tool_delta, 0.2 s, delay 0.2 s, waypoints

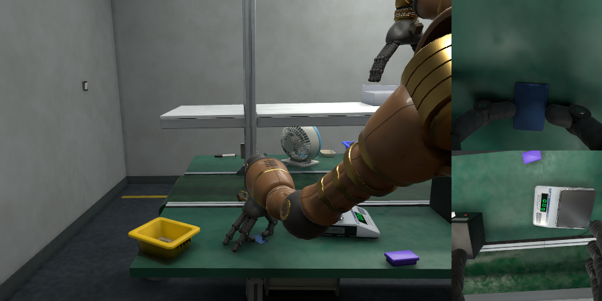R 497 8 984, 0 100 0, -100 0 4, 126, tips 0 -75 145, 23 74 147, 0 74 147, -23 74 147. L 87 495 967, -1 100 0, 85 1 53, 27, tips 0 27 128, 23 -103 129, 0 -18 130, -23 -101 131. Camera 495, 0 21 98, 100 2 0

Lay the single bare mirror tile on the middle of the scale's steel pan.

R500500501 L500500500500499501484t500495499i500506505m500506498r500503503
